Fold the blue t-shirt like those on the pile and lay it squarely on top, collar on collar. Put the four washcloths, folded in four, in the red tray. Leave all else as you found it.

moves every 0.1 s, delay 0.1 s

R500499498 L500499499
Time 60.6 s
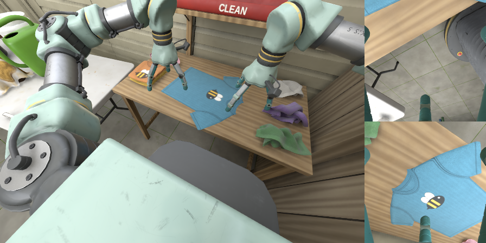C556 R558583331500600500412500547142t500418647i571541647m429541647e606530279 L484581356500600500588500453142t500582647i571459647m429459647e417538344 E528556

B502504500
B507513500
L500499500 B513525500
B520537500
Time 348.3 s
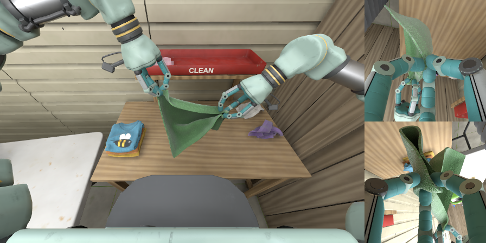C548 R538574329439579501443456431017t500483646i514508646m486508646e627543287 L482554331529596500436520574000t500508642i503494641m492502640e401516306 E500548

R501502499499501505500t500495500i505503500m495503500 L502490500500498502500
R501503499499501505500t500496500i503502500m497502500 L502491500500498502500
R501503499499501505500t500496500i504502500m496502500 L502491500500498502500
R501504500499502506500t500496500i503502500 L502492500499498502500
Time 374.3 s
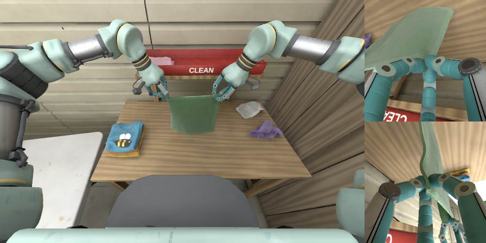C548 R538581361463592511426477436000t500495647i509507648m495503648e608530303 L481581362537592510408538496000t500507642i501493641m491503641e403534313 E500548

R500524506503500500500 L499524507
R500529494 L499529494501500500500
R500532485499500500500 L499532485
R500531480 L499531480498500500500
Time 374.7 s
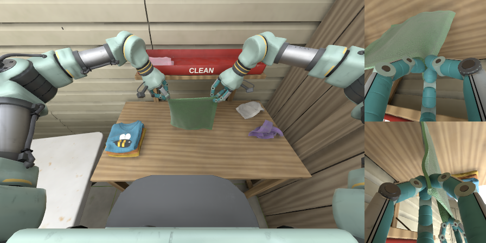C548 R538589366463592514426480435000t500495647i509507647m495503648e607533305 L481589366537592513407538498000t500507642i501493641m491503641e403539314 E500548

R500528476498500500500 L499528476i476520473
R500525472 L499526472498500500500
R500523469498500500500 L499524469498500500500
R500522466498500500500 L500522466498500500500
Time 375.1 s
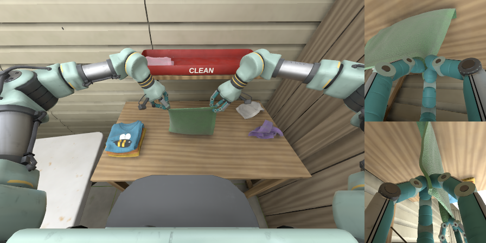C548 R538599359463592512426478436000t500495647i509507647m495503648e611538303 L480599360537592512407538497000t500507642i501493641m491503641e400545313 E500548

R500522466498500500500 L499522466498500500500
R500522467498500500500 L499522467498500500500
R499522468497500500500 L499523468498500500500
R499523469 L499523469497500500500
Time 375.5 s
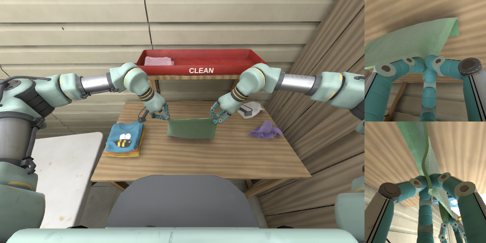C548 R538607349463592510426477436000t500495647i509507648m495503648e615542300 L480607350537592510408538496000t500507642i501493641m491503641e396549311 E500548

R499523469497500500500 L499523469e495513496
R500523469 L499523469497500500500e495512496
R500523469497500500500 L499522469
R500522468 L499523468497500500500
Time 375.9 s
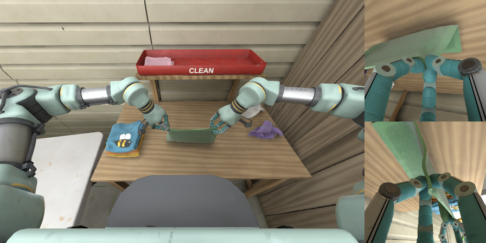C548 R538615339463592508426475437000t500495647i509507648m495503648e618546297 L480615340537593507407538495000t500507642i501493641m491503641e393554309 E500548

R500522468496500500500 L500522468497500500500
R500521468496500500500 L499522468495500500500
R500521468495500500500e503510497 L499521468495500500500
R499520468494500500500 L499520468494500500500
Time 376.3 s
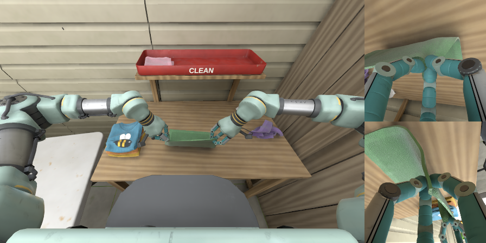C548 R538622330462593504426473438000t500496647i509507648m495503648e621550295 L480622330537593504407537493000t500507642i501493641m491503641e391559308 E500548

R500518470494500500500 L499518470494501500500
R500516473494500500500 L499516473494501500500
R500512478 L500512478
R500509483497500500500 L500509483497500500500
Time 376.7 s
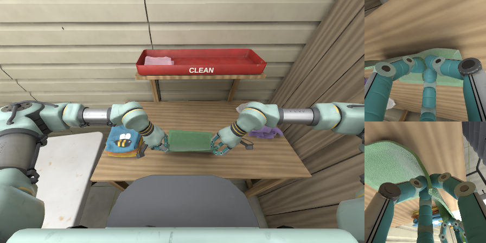C548 R538628320462593499426469440000t500496647i509507648m495503648e622553294 L480628320537593498407537491000t500507642i501493641m491503641e390563306 E500548

R500505489 L500505489498500500500
hold
hold
hold
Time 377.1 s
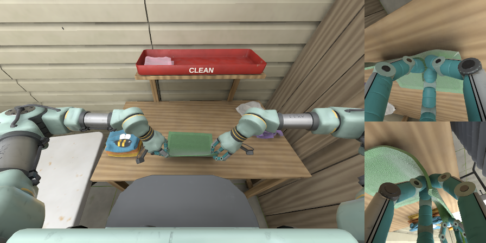C548 R538631316462593496426467441000t500496647i509507648m495503648e622555293 L480631316537593495407537490000t500507642i501493641m491503641e390565306 E500548

hold
R500498501499500499500 L500498502
R501497504 L501497505499500500500e502495503
R502496509498499499500 L502496511
R503495513 L502495516499500500500
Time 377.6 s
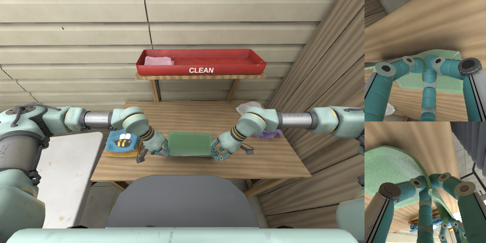C548 R538631317463593495426467441000t500496647i509507648m495503648e622555294 L480631317537593494407537490000t500507642i501493641m491503641e390565306 E500548

R503495517498499500500 L502495521498500500500
R503495520498500500500 L502494525
R503495523498500500500 L502495527498500500500
R503495524498500500500 L503495528498500499500
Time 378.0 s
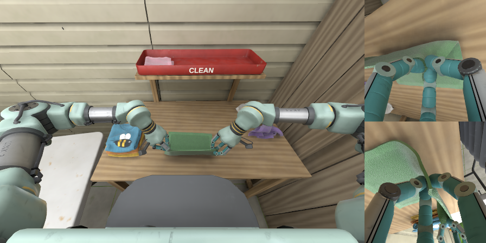C548 R539630322463593493426466441000t500496647i509507648m495503648e621554295 L481630324537593493407536489000t500507642i501493641m491503641e392564308 E500548

R502496525498500500500 L502496528498500499500
R502497524498500500500 L502497528498500500500
R502500524498500500500 L502499527498500500500
R502503523498500500500 L501502527498500500500
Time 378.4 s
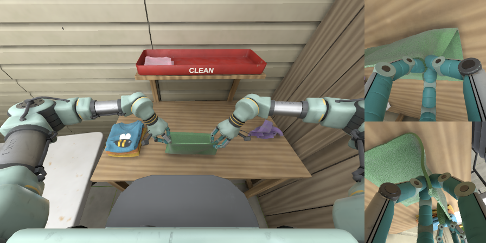C548 R540629330463592490426464442000t500496647i509507648m495503648e618553298 L482629333537592490408536488000t500507642i501493641m491503641e396563310 E500548

R502506523497500500500 L501506527498500500500
R501509523 L501510526497500500500
R501512522498500500500 L501513525
R501515521498500500500 L501515524498500500500
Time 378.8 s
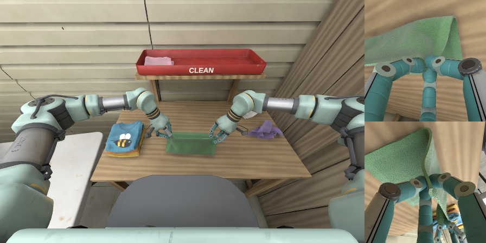C548 R541631338463592487427463443000t500496647i509507648m495503648e614555301 L483631342537592487408536487000t500507642i501493641m491503641e401564313 E500548

R501516519497500500500 L501516523498500500500
R501517518 L500516522498500500500
R501517517498500500500 L500517520498500500500
R501519516498500500500 L500519518498500500500
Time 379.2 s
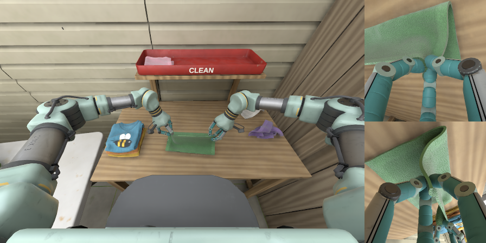C548 R541638345463591484427461444000t500496647i509507648m495503648e608559306 L483638351537591484408535486000t500507642i501493641m491503641e408567316 E500548

R501520515498500500500 L501520517498500500500
R501522514498500500500 L500521516498500500500
R501521513498500500500 L500521514498500500500
R501520511 L500520511498500500500
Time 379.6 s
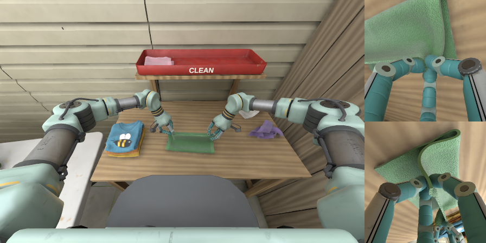C548 R541644350462591482427459445000t500496647i509507648m495504648e605563308 L483644356537591482407535485000t500507642i501493641m491503641e413570317 E500548

R500516508499500499500 L500516509
R500512504499500499500 L500512506499500500500
R500507502
hold
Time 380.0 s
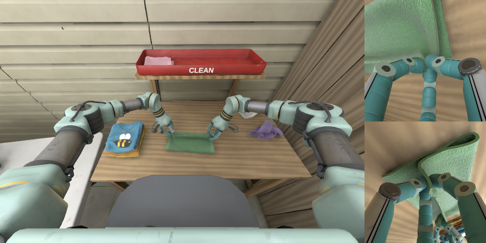C548 R541650352463591480427458446000t500496647i509507648m495504648e600567310 L484650359537591480407535485000t500507642i501493641m491503641e418574318 E500548

L499500499
hold
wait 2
R500500499 L498501495
R500502500t500533474i460475459m538478458 L497504491
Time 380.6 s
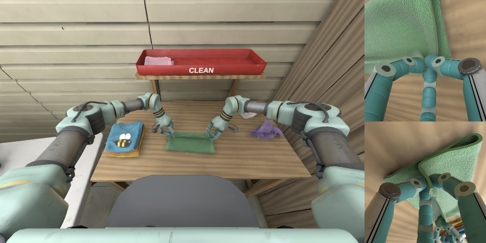C548 R542650353463591480427459446000t500496647i509507648m495504648e599568310 L484650359537591480407535485000t500507642i501493641m491503641e419575318 E500548

R500503501t500525482i467479471m531482470 L497504491i476520474m531510475
Rt500509494i483488489m513492489 Lt500479485i478519477m530509478
Rt500494499i500498498m497501498 L498501496t500481488i481517481m527507482
R500500499t500492500i502499499m495503499 Lt500483489i483516483m525506484
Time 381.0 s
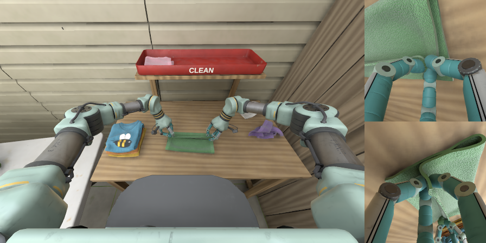C548 R542651353463591480427458446000t500495647i509507648m494504648e599568311 L483652357537591480408535485000t500507642i501493641m491503641e417576317 E500548

Rt500492500m495504499 L499499498t500484490i484516485m524505485
Rt500494501i501498499 Lt500486491i486515487m522504487
Rt500498500 Lt500487493i487514489m520503489
R499498499t500499500i501501500 Lt500488493i488513489m519504489
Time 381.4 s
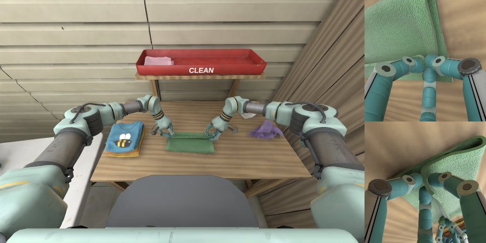C548 R542652353463591480427459446010t500486647i511506647m489507646e599568311 L483652357537591480407535485000t500508643i501493641m491503641e417576317 E500548

Lt500492496i493511494m514502494
Rt500498500i503502500m498501500 Lt500501500i504504501m504495501
Lt500507502i512500504m496491504
Ri502501500 Lt500508502i513500504m494489504
Lt500505502i512500503m494488504
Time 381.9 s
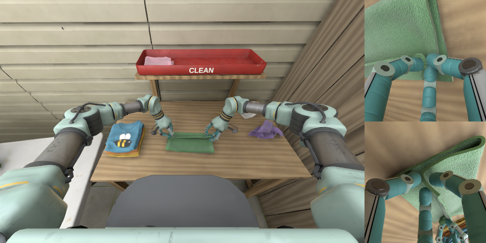C548 R542652354463591480427459446015t500484646i513508646m487508646e599568311 L483652357537591480407535485004t500511645i505492644m490502643e417576317 E500548

Rt500498500i502501500m498501500 Lt500504501i510498502m493489503
L499499499i508498502
Rt500497500i503502500m497502500 Lt500503500i503498500m494493501
Li499499499m498500500
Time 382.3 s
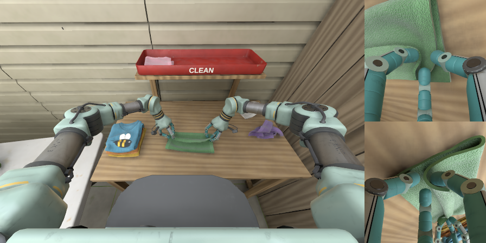C548 R542652354463591480427459446018t500483646i515509646m485509646e598568311 L483652357537591480407535485022t500517646i518491647m484488647e417576317 E500548

Rt500497500i503502500m497502500 Lt500504500i499499499
Lm500503499
Rt500496500i503502500m497502500 Lt500504500i502498500m499501499
R500499498
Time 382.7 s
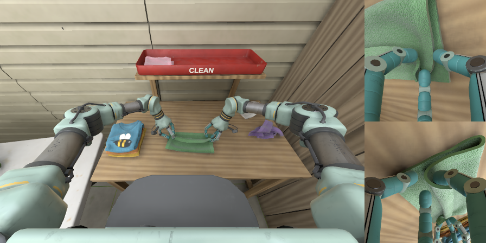C548 R542652354463591480427459446025t500480646i518510646m482510646e599568311 L483652357537591480408535485026t500521646i518490646m481488647e417576317 E500548

Rt500496500i503502500m497502500 L499498498t500503500i503498500m497499500
R500498497
hold
hold
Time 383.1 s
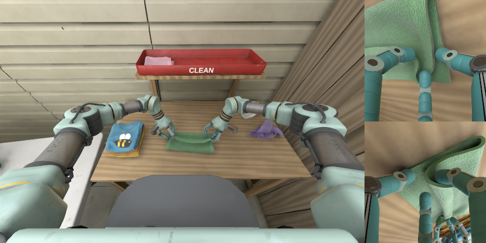C548 R542652353463591480427459446032t500476646i521512646m479512646e599568311 L483652357537591480407535485032t500524646i521488646m479488647e417576317 E500548

L500498499
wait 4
L500498498
hold
hold
L500498499
hold
hold
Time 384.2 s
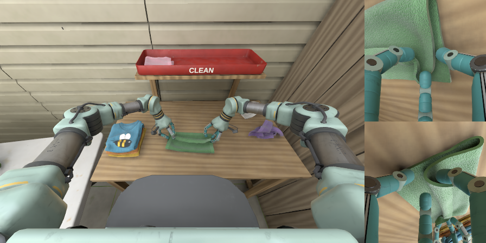C548 R542652353463591480427459446034t500475646i521513646m479513646e599568311 L483652357537591480407535485033t500525646i521488647m478488647e417576317 E500548

R501495499 L499495499
R502491499 L497491499
R504484499 L495484498
R504479500 L494479498
R504475501501499500500 L495475498502501501500
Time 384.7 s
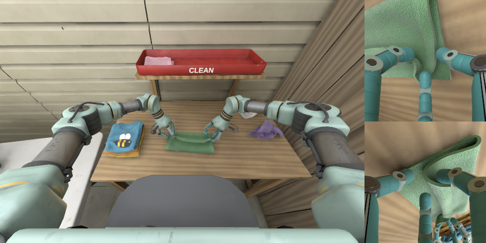C548 R542650353463591480427459446034t500475646i521513646m479513646e600567310 L482650357537591480407535485033t500525646i521488647m478488647e416574317 E500548

R503474501502497499500t500499500i502501500m498501500 L497474498503502501500t500502500i501499500m499499500
R501476501504493498500 L498475496507505503500
R499477502506490497500t500498500e496481505 L500477495510508504500t500502500i502499500m498499500
R497478502507488497500e494481506 L502479492513510505500
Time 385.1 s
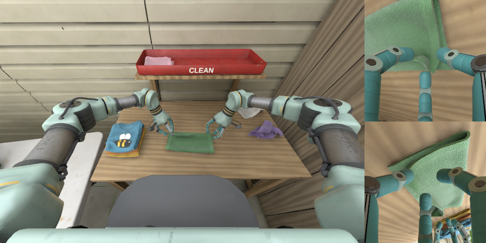C548 R544642354464591481428460443036t500474646i522513646m478513646e602562310 L481642357536592482407534488035t500526646i522487647m478487647e412569317 E500548

R495479503508486496500t500498500i502501500m498501500 L503480490514511505500t500502500i502499500m498499500
R494480503508486496500 L504481487514511505500
R492482503509486496500t500498500i502501500m498501500 L506482485514511505500t500502500i502499500m498499500e495480500
R491484503509486496500 L507484482514511505500e498482501
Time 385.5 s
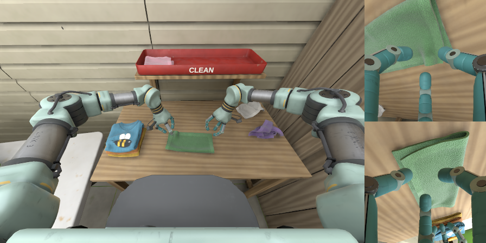C548 R543636355470594484436468430040t500472646i524514646m476514646e600555311 L482636354529595493405530503039t500528646i524486647m476486647e409563317 E500548

R490486504509486496500t500498500i501501500m498501500 L509486481514510505500t500502500i502499500m498499500e499483501
R489489504508487496500 L510489481513510504500m499499500e502486502
R488491504507489497500i501500500 L510492482511509504500m499499500e505489503
R489494503506491497500i501500500 L509494485509507503500
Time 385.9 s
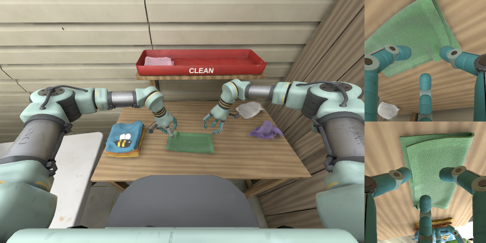C548 R540632357477597489446478419043t500470647i525515646m474515646e598551313 L484632349524597505404523518043t500530646i526485647m474485647e408557317 E500548

R491496502504493498500 L507496487507505503500
hold
L502498495502502501500
hold
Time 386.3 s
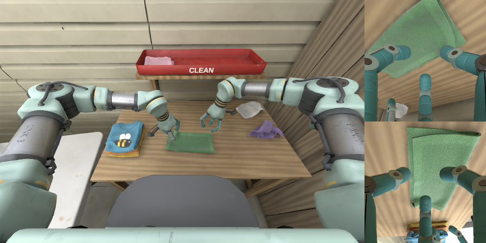C548 R537630358480598492453484413044t500470647i526515646m474516646e595549314 L487630346521597512405517527044t500530646i526485647m474485647e409554318 E500548

hold
R495499500501499500500 L504499497500501501500
R490499500501497499500 L509500495500502501500
R482501502501495498500 L517502491500504503500
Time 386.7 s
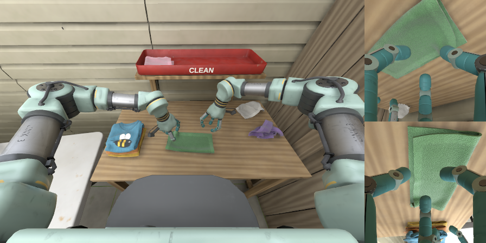C548 R537630358480598493454484413044t500470647i526515646m474516646e595549315 L487630345521597512405517528044t500530646i526485647m474485647e410554318 E500548

R476502503501493497500 L522503489500505504500
R470505504502491496500 L527505487500506505500
R467507504502489496500 L530507486500507506500
R467509504503488495500 L531509485500508506500
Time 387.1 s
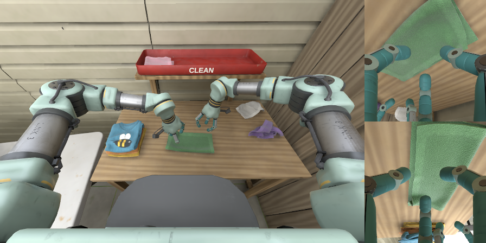C548 R530631360483598493459486410044t500470647i526515646m474516646e588549318 L493631342518598511406513532044t500530646i526485647m474485647e417554321 E500548

R468511503503488495500 L530511486500509506500
R471512503503488495500 L527513487500509506500
R474514502503488496500 L524514488500509507500
R478515502503488496500 L520515490500509507500
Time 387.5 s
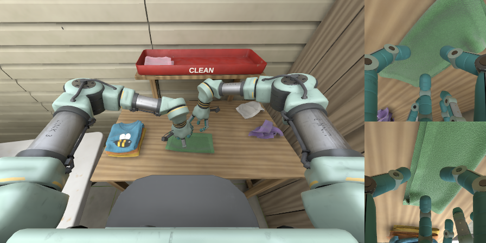C548 R520635361490599494471491405044t500470647i526515646m474516646e576551322 L503635338512599509409507541044t500530646i526485647m474485647e429555324 E500548

R482516501503488495500 L517516491500509507500
R485517501503488495500 L513517493500508506500
R488518500502488495500 L510518494500508506500
R493519500502491496500 L506520496501507505500
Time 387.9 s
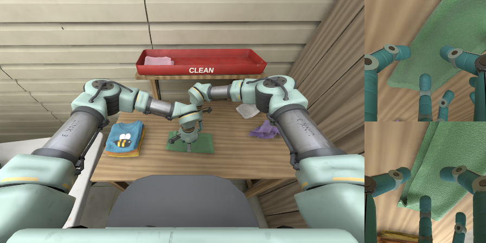C548 R514641362495600495484495401044t500470647i526515646m474516646e567554324 L509641335505600508413500550044t500530646i526485647m474485647e440557325 E500548

R496520499501493497500 L504521498501505504500
R499520499501496499500 L501521499
R500521499 L500521499500501501500
R500518499 L500517499
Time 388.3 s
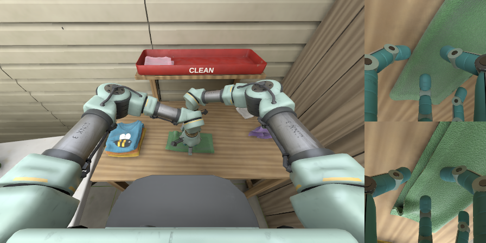C548 R512647363500600496493496400044t500470647i526515646m474516646e562558324 L510648335501600509417496555044t500530646i526485647m474485647e446561325 E500548

R499514499 L500514498
hold
R500503498 L499503499
hold
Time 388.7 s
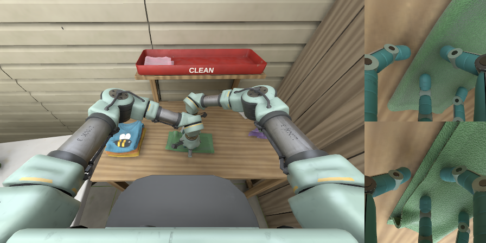C548 R512653363499600496493496400044t500470647i526515646m474516646e561562324 L510653335500600508417496556044t500530646i526485647m474485647e446564324 E500548

hold
hold
R500499499 L500499499
R500500499 L500500499
L500501499
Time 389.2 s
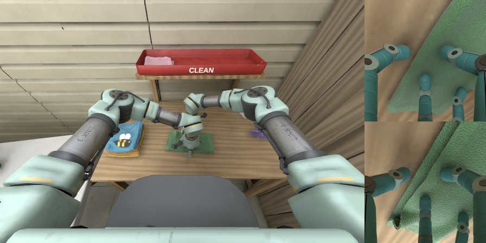C548 R512653363499600497493497400044t500470647i526515646m474515646e561562324 L510653335500600508417496555044t500530646i526485647m474485647e446565324 E500548

R500501498 L500502499
L500503499
L500503499
R500500499 L499503499
